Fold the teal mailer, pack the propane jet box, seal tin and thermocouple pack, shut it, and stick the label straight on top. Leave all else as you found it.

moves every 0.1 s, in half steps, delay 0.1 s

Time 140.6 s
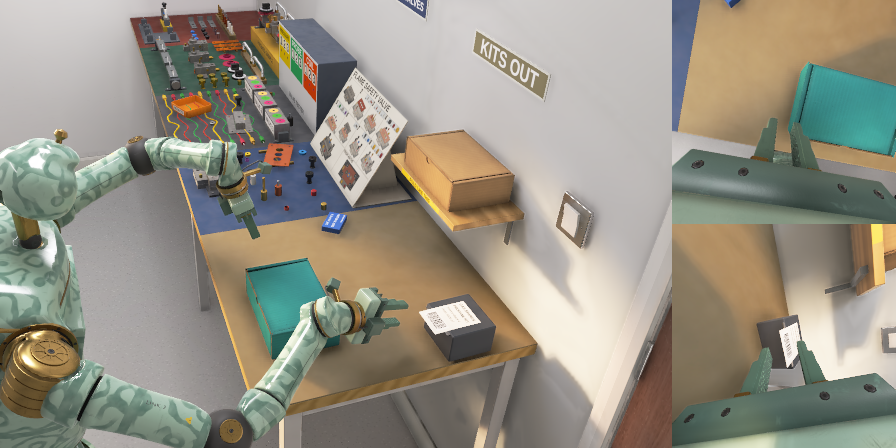C533 R547734522580530552527405513036e463729435 L460723577529595510534500406020e389693612

R528532486510498474500
R507514496
hold
hold
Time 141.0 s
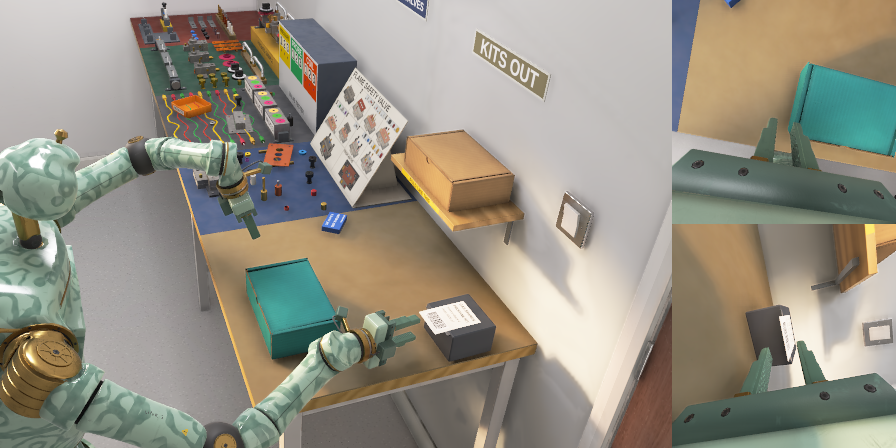C533 R553739519583514555511401508036e459737435 L460723577529595510534500406020e389693612

hold
hold
R498500501
L500500500
hold
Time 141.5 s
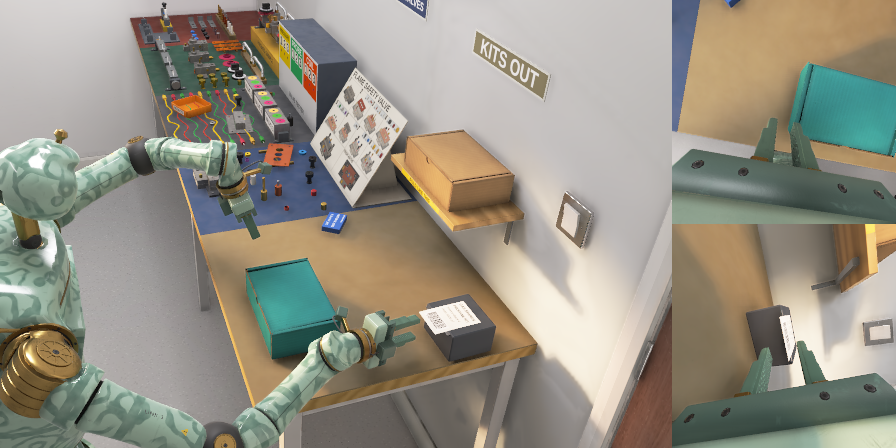C533 R553740519583514554511401508036e459738435 L460723577529595510534500406020e389693612

hold
hold
R518500511500500500488
R538502523 L498500500
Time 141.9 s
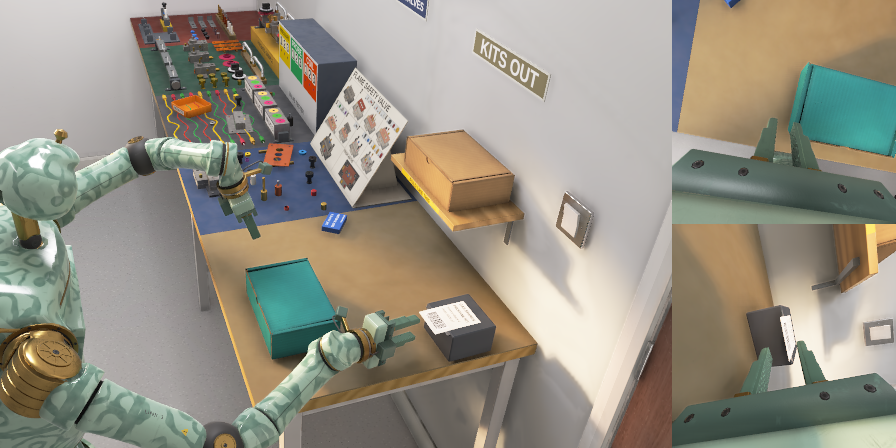C533 R553740519583514554512401507031e459738435 L461723577529595510534500406020e389693612

R543502527
R540502522
R524500512
hold
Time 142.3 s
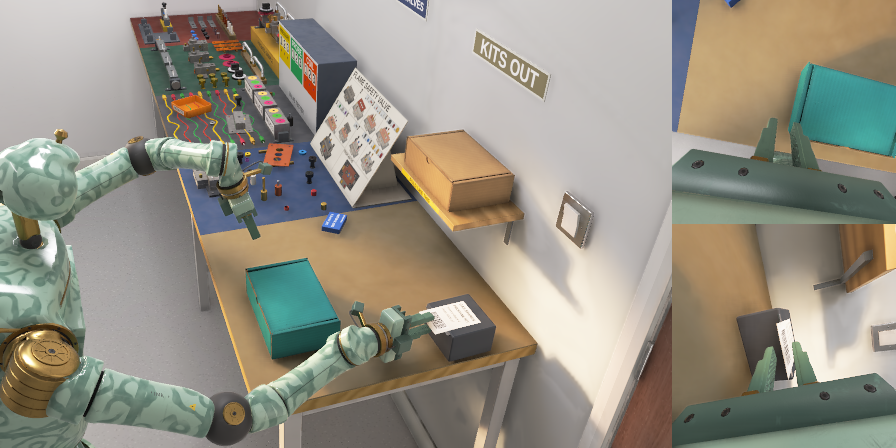C533 R562741525583514555512401507024e461732447 L461723577529595511534500406020e389693612

hold
R498498500
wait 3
R498496500
hold
hold
